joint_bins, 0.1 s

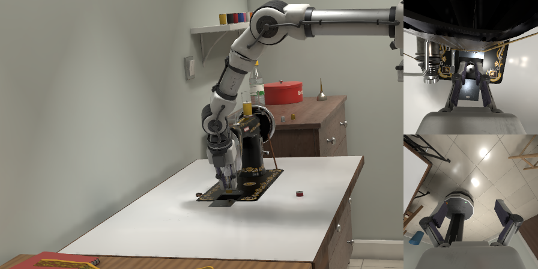R joints 123 0 68 0 -54 0, 679 -248 239, 0 0 -100, 0 -100 0, 96. L joints 106 42 69 24 -32 -104, 594 537 41, 29 -26 -92, -67 -74 0, 18. Torso joints 688. Camera -1066 1387 498, 89 -42 -16, -44 -89 -9

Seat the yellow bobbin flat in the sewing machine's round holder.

128 128 128 128 128 128 255 127 127 127 130 128 127 39 128
